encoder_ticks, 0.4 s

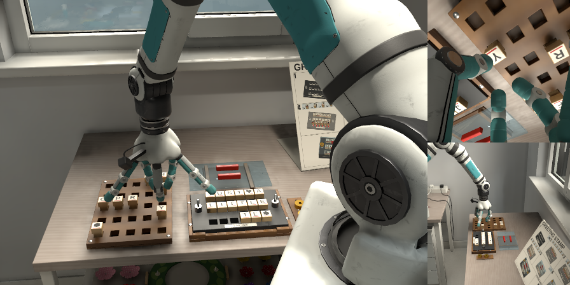R joints 31 42 103 0 35 30, 512 -271 822, -1 0 -100, 48 -87 -1, 32, tips 0 -24 147, 108 -35 134, 14 19 146, -14 19 147, -112 -37 130. Torso joints 682. Base. Camera 99 367 1350, 35 -80 -48, -92 -40 -1
2401,2527,3222,2047,2447,2391,32,0,-24,147,108,-35,134,14,19,146,-14,19,147,-112,-37,130,682,0,0,2048

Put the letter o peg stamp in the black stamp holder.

2325,2630,3025,2052,2537,2463,32,0,-24,147,111,-36,130,14,20,146,-14,19,147,-113,-37,130,682,0,0,2048
